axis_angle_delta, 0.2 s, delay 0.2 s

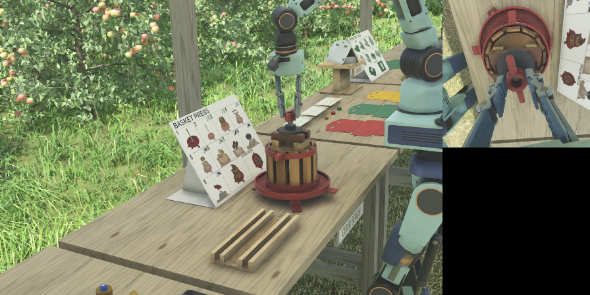R 371 231 1082, 1 -11 -99, 98 18 -1, 33. Base. Camera -308 1741 1509, 50 -81 -31, -86 -51 -6

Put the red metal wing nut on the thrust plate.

position: 0.3 0.0 -0.4; rotation: 0.00 -0.02 -1.00 40.9; gripper: 0.0
base: 0.0 0.0 0.0
